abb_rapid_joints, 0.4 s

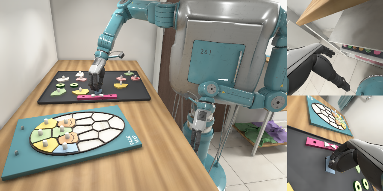R joints 89 128 -118 128 56 -22 21, 251 -497 830, 0 0 -100, 100 -9 0, 10, tips 15 34 125, 24 59 126, 7 60 126. L joints 13 9 -72 109 -22 -92 70, 269 -21 681, -13 0 -99, -99 0 13, 96, tips 15 12 123, 21 -106 124, 4 -106 125. Torso joints 264. Base. Camera 975 -53 1181, -87 -26 -42, -31 95 6
T_ROB_R: MoveAbsJ [88.8,128.1,-117.7,128.5,56.5,-21.9,21.0], vmax, fine, tool0;
T_ROB_R: g_MoveTo 10.5;
T_ROB_R: Set_thumb [14.9,34.1,124.7];
T_ROB_R: Set_index [23.7,59.4,125.9];
T_ROB_R: Set_middle [6.8,59.8,125.5];
T_ROB_L: MoveAbsJ [13.0,8.9,-71.8,108.7,-21.8,-91.8,70.0], vmax, fine, tool0;
T_ROB_L: g_MoveTo 96.0;
T_ROB_L: Set_thumb [15.2,11.9,123.1];
T_ROB_L: Set_index [21.2,-105.6,124.3];
T_ROB_L: Set_middle [4.1,-106.2,125.3];
Set_torso [264.3];
Set_base [0.0,0.0,0.0];

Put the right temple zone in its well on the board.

T_ROB_R: MoveAbsJ [89.5,127.9,-118.7,128.2,55.5,-22.0,21.5], vmax, fine, tool0;
T_ROB_R: g_MoveTo 0.0;
T_ROB_R: Set_thumb [14.9,37.9,124.3];
T_ROB_R: Set_index [23.4,51.8,124.8];
T_ROB_R: Set_middle [6.4,56.0,124.4];
